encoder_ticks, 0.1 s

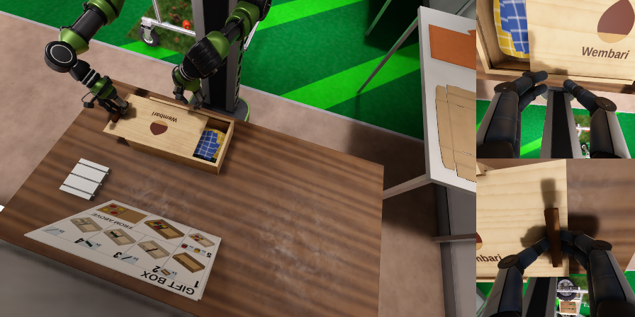R joints 3 15 69 43 -90 82, 548 -159 100, -1 7 -100, 5 -100 -7, 11, tips 0 -15 144, 12 13 145, -12 13 146. L joints -6 -2 102 39 -92 103, 452 109 164, 0 0 -100, 5 -100 0, 23, tips 0 21 145, 12 -20 147, -12 -20 147. Torso joints 802. Base. Camera 895 403 813, -41 -8 -91, -33 94 7
2080,2222,2831,2542,1023,2980,11,0,-15,144,12,13,145,-12,13,146,1975,2025,3206,2496,1006,3222,23,0,21,145,12,-20,147,-12,-20,147,802,0,0,2048

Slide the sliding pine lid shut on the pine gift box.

2072,2220,2833,2548,1029,2985,0,0,17,124,12,-10,133,-12,-10,136,1975,2025,3206,2496,1006,3222,24,0,21,145,12,-20,147,-12,-20,147,802,0,0,2048
